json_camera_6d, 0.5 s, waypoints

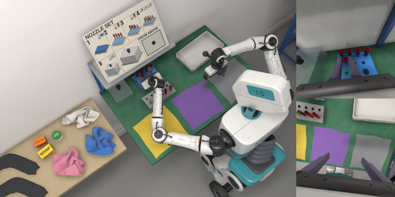R 391 -108 1815, 9 46 88, 81 -55 20, 128. L -38 -145 2004, -39 -24 89, 81 -55 21, 25. Base. Camera 1763, -9 -46 -88
{"right": {"position": [0.391, -0.108, 1.815], "rotation": [-0.582, -0.694, 0.423, 0.808, -0.553, 0.205], "gripper": 0.128}, "left": {"position": [-0.038, -0.145, 2.004], "rotation": [-0.444, -0.798, -0.407, 0.807, -0.554, 0.206], "gripper": 0.025}, "base": [0.000, 0.000, 0.000]}

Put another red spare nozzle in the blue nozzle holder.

{"right": {"position": [0.390, -0.108, 1.815], "rotation": [-0.582, -0.694, 0.423, 0.808, -0.553, 0.204], "gripper": 0.128}, "left": {"position": [-0.037, -0.148, 1.989], "rotation": [-0.442, -0.801, -0.404, 0.810, -0.550, 0.203], "gripper": 0.025}, "base": [0.000, 0.000, 0.000]}
